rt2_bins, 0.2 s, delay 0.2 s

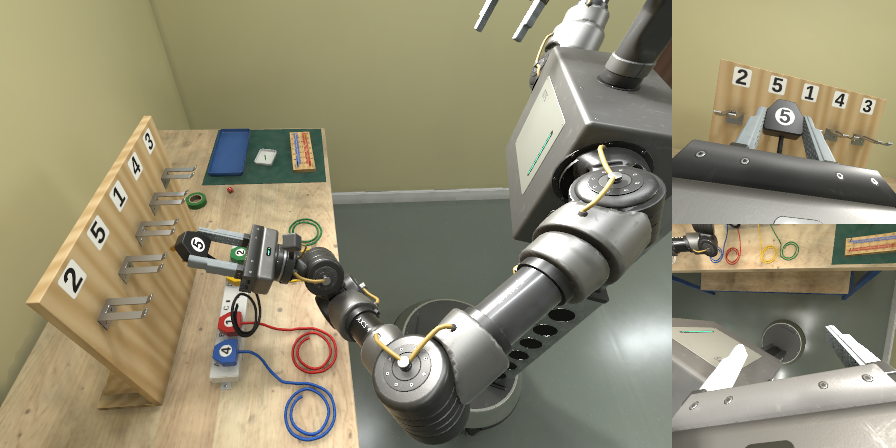R 253 -184 516, 26 35 -90, 63 -77 -12, 110. L 664 449 316, 89 32 33, 34 -94 0, 49. Camera 365 715 739, 18 -66 -72, -95 -30 3

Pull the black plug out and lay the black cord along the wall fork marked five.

0 128 128 128 128 128 128 0 128 129 128 128 127 128 173
